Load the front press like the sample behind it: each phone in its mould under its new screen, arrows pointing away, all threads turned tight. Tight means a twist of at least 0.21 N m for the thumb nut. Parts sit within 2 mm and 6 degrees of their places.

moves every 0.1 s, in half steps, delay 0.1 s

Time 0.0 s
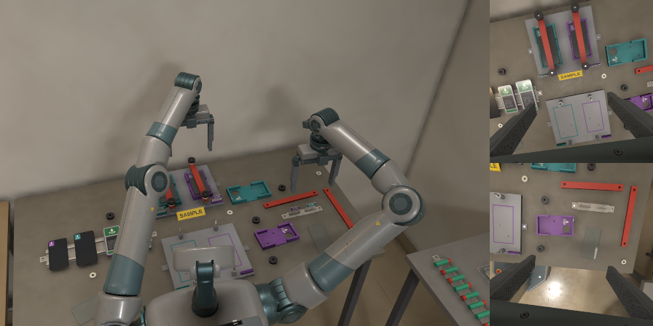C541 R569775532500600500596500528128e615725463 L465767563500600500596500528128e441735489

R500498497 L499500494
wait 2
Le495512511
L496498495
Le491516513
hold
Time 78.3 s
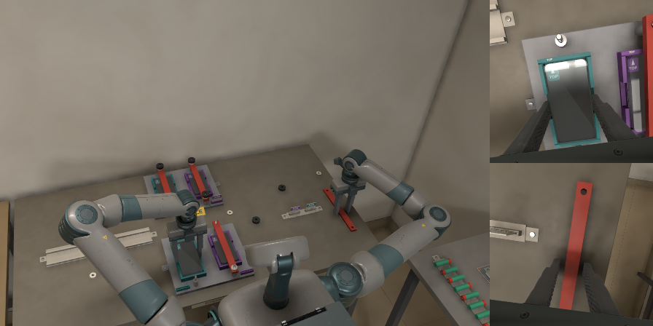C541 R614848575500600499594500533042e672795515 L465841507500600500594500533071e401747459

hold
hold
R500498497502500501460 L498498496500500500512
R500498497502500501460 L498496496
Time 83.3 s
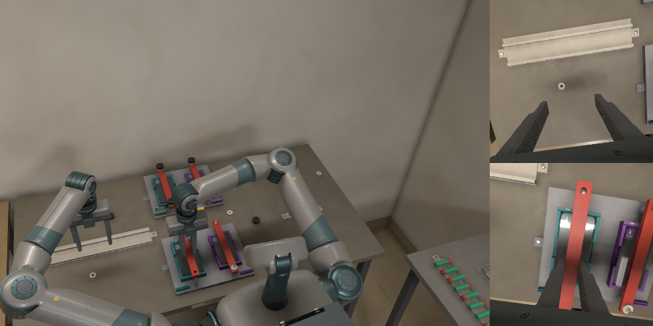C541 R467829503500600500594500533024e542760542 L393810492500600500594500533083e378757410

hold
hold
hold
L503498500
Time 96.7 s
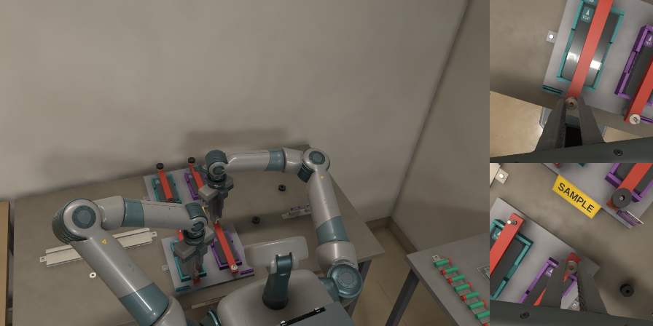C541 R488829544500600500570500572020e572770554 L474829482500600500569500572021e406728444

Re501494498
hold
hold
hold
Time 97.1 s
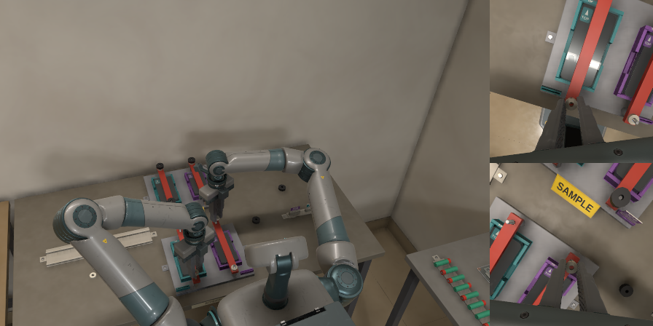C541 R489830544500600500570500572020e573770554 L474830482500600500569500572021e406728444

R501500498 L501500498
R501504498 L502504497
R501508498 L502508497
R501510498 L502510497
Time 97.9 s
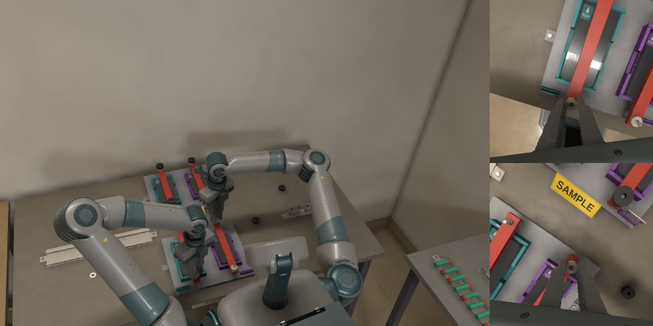C541 R489832544500600500570500572020e573771555 L474832482500600500569500572021e406729445

R501512498 L501512498
R501512498 L501512498
R501512498 L501512498
R501512498 L501512498
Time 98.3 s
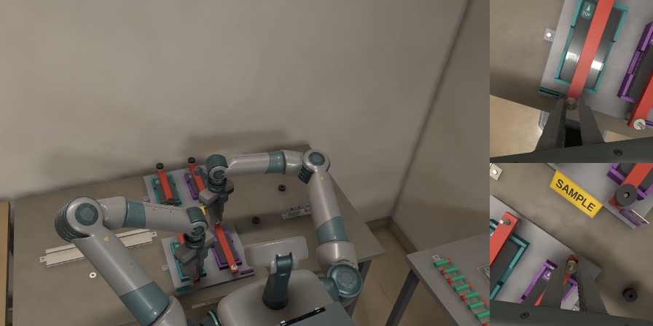C541 R489834544500600500570500572020e573772555 L474834482500600500569500572021e406730447

R501510498 L501510498
L501506498
hold
hold
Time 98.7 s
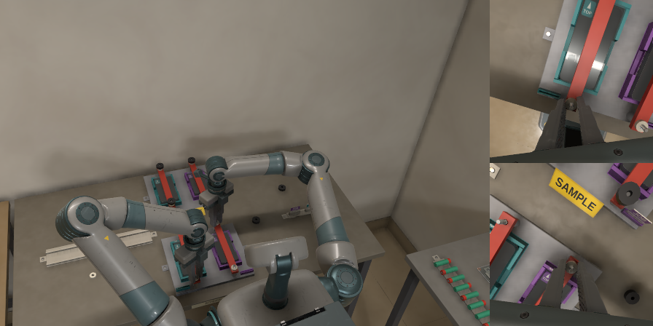C541 R489836544500600500570500572020e573773555 L474836482500600500569500572021e406731448

hold
R501498498500500500525 L501500498500500500524
R501496498
R501494498 L501498498
R503488500502498501500 L501494498
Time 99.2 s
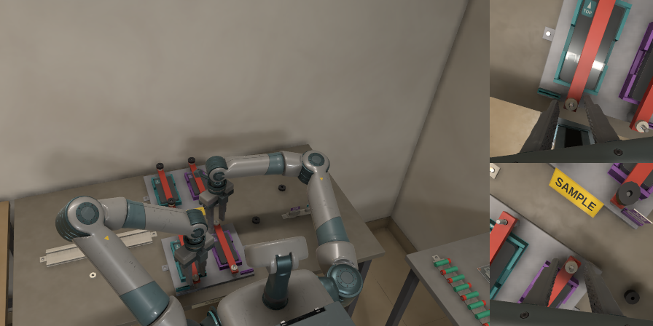C541 R489836544500600500570500572045e573773555 L474836482500600500569500572045e406731448

R504476501502496501500 L503492500
R510462507500490500500 L503488500
R527448521500482500500 L507476500
R547444541500472500500 L517462504
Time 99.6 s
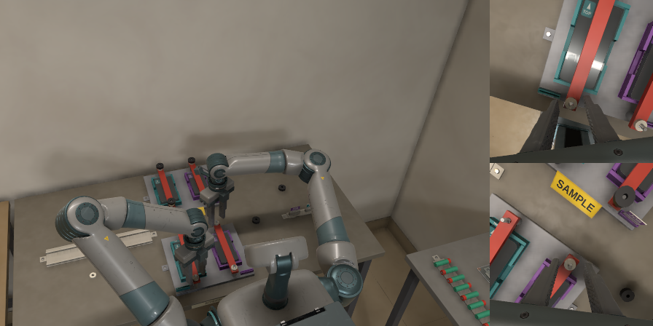C541 R489832545500600500567500574045e573772555 L474835482500600500569500572045e406730448

R569452561500464500500 L541452514
R588466577500460500500 L569450527e562466534
R597482585500460500500 L599458540e589462558
R600494590500460500500 L619470550e608466576
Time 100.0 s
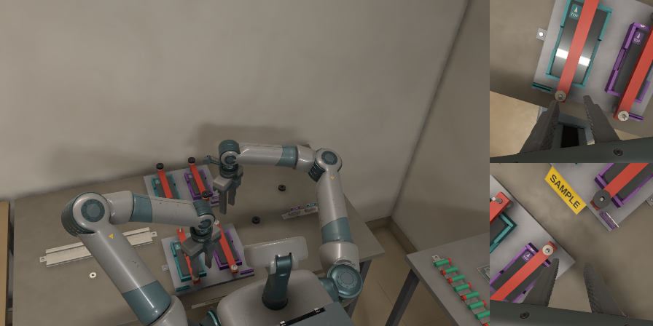C541 R500825555500600500551500586045e583771555 L481828485500600500569500572045e411727449

R602504591500460500500 L630484552e618478586
R600508590501462498500 L633494554e621488588
R600514587503462500500 L633504554e623500586
R600518587503464500500 L633510554e623508582
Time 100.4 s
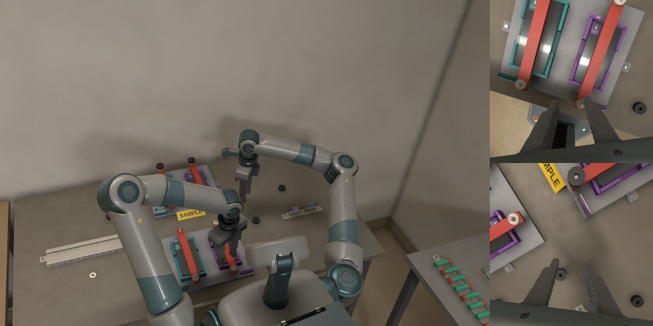C541 R517826571500600499530501595045e597775556 L502825494499600500569501572045e430721461

R600522587500464500500 L633518554e623518579
R599522589501462498500 L631526553e623524575
R597526588501462498500 L628536551
R595528587503462500500 L620544548
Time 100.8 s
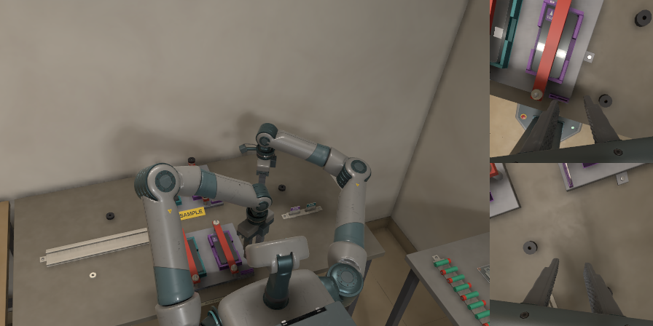C541 R533829586499600499509501600045e609779555 L524828504499600499569501572045e451723475

R595532587503460500500e542526493 L599554540
R593534583503458500500e537522492 L572560529
R580538571501458498500e530522492 L542556517
R561538555503462500500e520520497 L517544507
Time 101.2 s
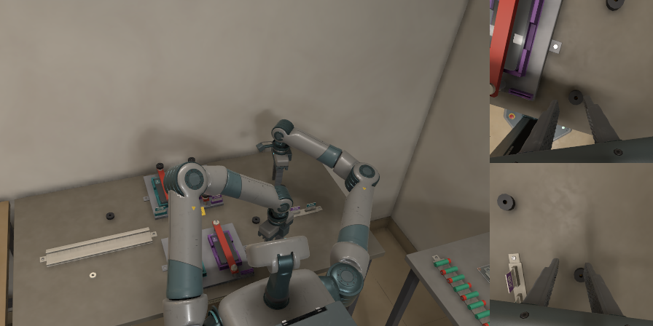C541 R549835601499600499486501599045e617783553 L540838510499600499569501572045e469729485

R537536534503474500500 L504526501
R518532515
L500504497500500500500
R503510500
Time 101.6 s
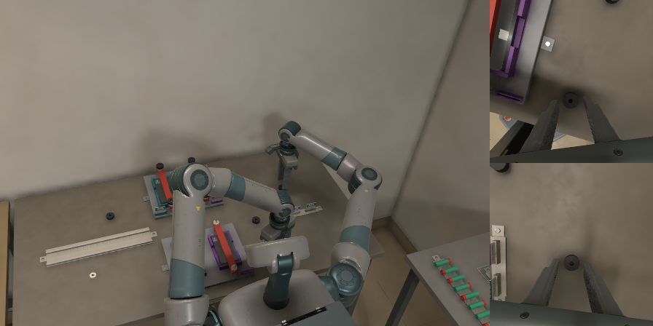C541 R556842607499600500472500596045e620786553 L542842511500600500569500572045e472732487

hold
R500498497500500500500
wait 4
R496496495 L498498496
hold
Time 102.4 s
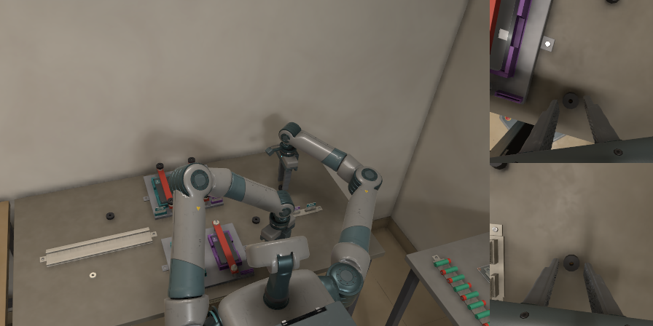C541 R556842607500600500472500596045e621787553 L542842511500600500569500572045e472733487

hold
L497498498
hold
hold
R498514499 L500514497
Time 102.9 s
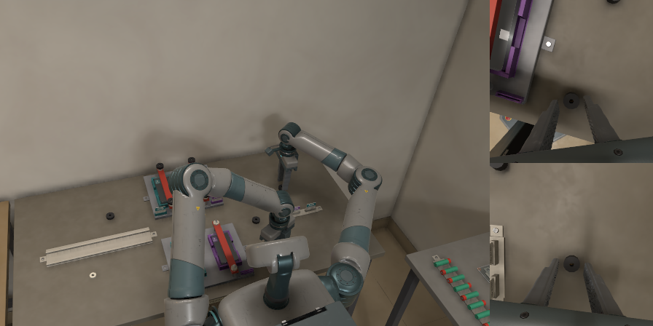C541 R556842606500600500472500596045e621787553 L542842511500600500569500572045e472732487

R498528499 L500528497
R498534499 L500534497
R500528497 L500528497
R500516497 L500516497
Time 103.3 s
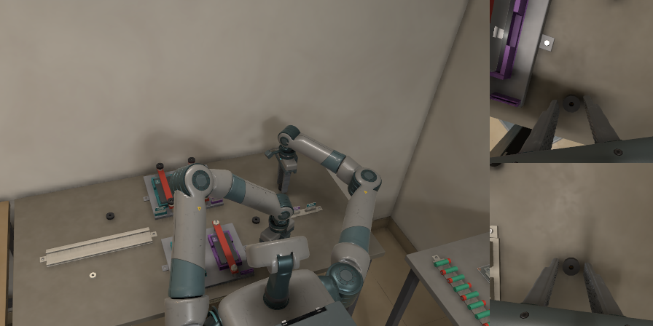C541 R555847607500600500472500596045e621789553 L542847511500600500569501572045e473734488

L498508496
R500500497
hold
hold
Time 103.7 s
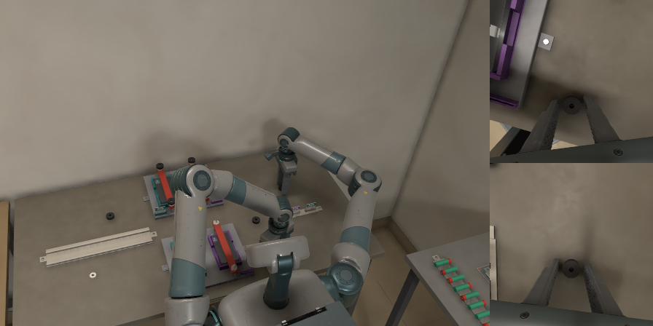C541 R555848606500600500472500596045e621790553 L541848511500600500569500572045e473735489

hold
R500498497500500500460 L500498497500500500460
R500498497500500500460 L500498497500500500460
R500496497500500500460 L500498497500500500466
R500496497500500500490
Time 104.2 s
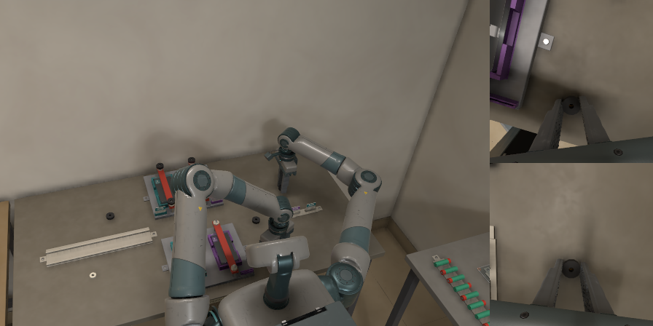C541 R555848606500600500472500596031e621790553 L542848511500600499569501572030e473735489

R498492496500494500490 L498488499501498498500e501492496
R495482494500484500490 L497472498e495486489
R483472483501464498500 L487450494501494498500
R464464465501442498500 L472432485500490500500
R442460444500420500500 L447422475500484500500
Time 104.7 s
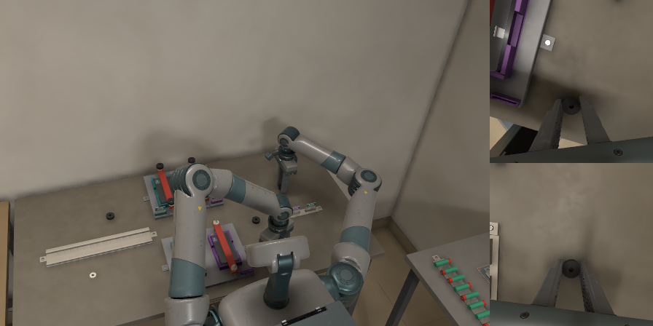C541 R555847606500600500464500593031e621789553 L541845511500600500568500573030e472732487

R421458425500404500500e467480509 L425422464500482500500
R407458413500398500500e459476510 L408430457500480500500
R402460406500398500500 L394440452499478502500
R399462404500400500500 L388450450499478502500
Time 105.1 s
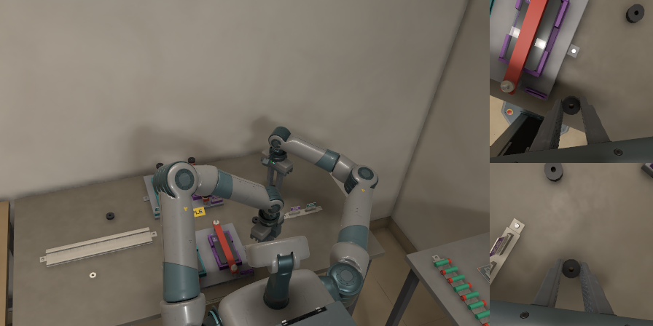C541 R543840595500600500424500565031e616786554 L531833506501600500561499579030e460724478

R399464404497402500500 L384458450499478502500e399468424
R397464403497404500500 L382466449499478502500
R398464401497404500500 L382472446499476502500
R398466401500404500500e417484510 L380478445499476502500
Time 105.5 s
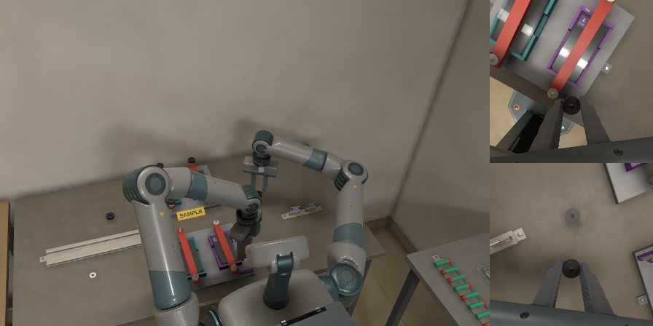C541 R527834580500600500401500513031e606783556 L512825498500600500551500586030e444718466

R398468401500404500500e412478507 L380484445500476500500
R397470403500402500500e407474503 L379490446500476500500
R397470403499400502500e405458496 L380498445500476500500
R399472404499396502500e404464494 L389508449499476502500
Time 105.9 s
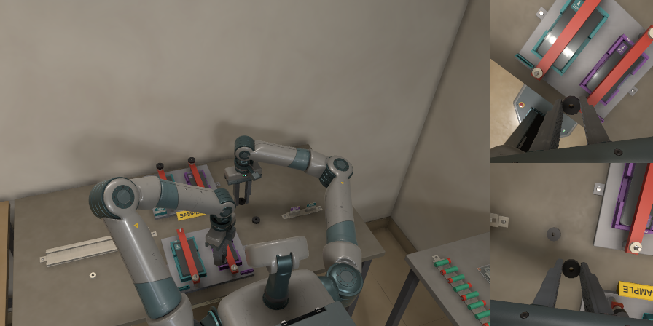C541 R510829564501600500409501459031e592779557 L492822490501600500538499592030e426717451

R402476406499392502500e401474491 L410522458499478502500
R416484418500398500500 L438530471499482502500
R438496439500410500500 L467532484
R463508462499434502500 L487526494
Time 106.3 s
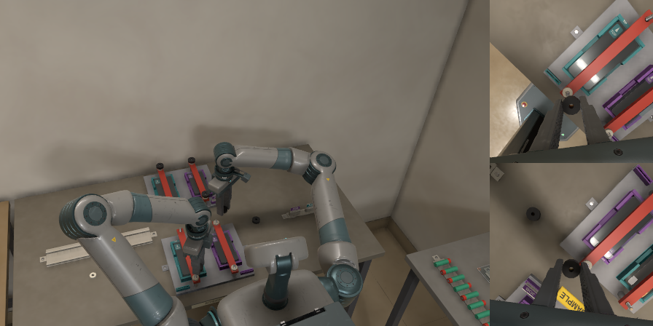C541 R493825549501600500449500414031e576774556 L476825483501600500526500597030e413719439

R482520480499460502500 L500516497
R496522492
hold
hold
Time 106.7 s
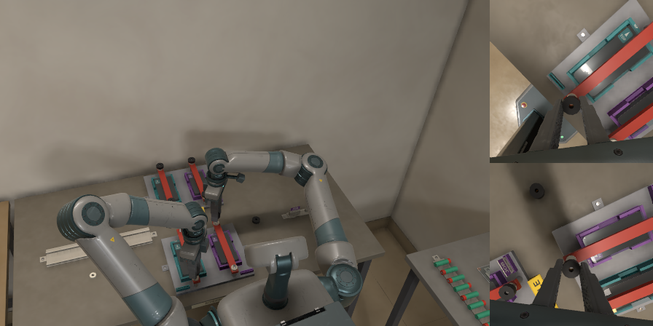C541 R488828544500600500476500403031e571777556 L474829482500600500524500597030e412720440

hold
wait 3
R503500500 L503498500
R504500501
L504498501
